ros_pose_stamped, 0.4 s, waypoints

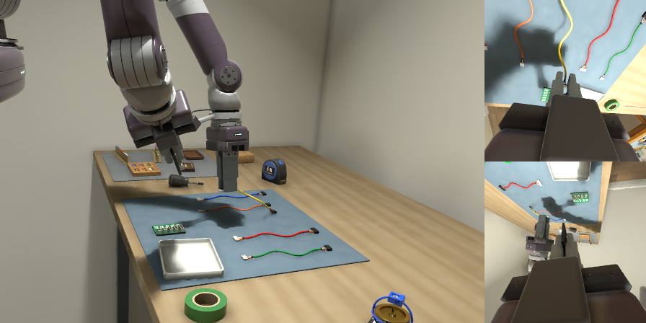R 422 -84 194, 25 67 -70, -94 0 -34, 8. L 546 50 90, 6 -17 -98, 33 -93 18, 11. Camera 377 -860 387, 20 95 -25, 98 -19 7
right_pose: {position: {x: 0.4217, y: -0.0844, z: 0.1937}, orientation: {x: -0.692, y: 0.609, z: 0.136, w: 0.362}}
right_gripper: {position: 0.0082}
left_pose: {position: {x: 0.5459, y: 0.0495, z: 0.0905}, orientation: {x: 0.981, y: 0.169, z: 0.016, w: 0.090}}
left_gripper: {position: 0.0115}

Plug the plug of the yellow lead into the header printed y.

right_pose: {position: {x: 0.4220, y: -0.0841, z: 0.1937}, orientation: {x: -0.692, y: 0.609, z: 0.135, w: 0.362}}
right_gripper: {position: 0.0000}
left_pose: {position: {x: 0.5231, y: 0.0143, z: 0.1509}, orientation: {x: 0.961, y: 0.040, z: 0.070, w: 0.264}}
left_gripper: {position: 0.0004}
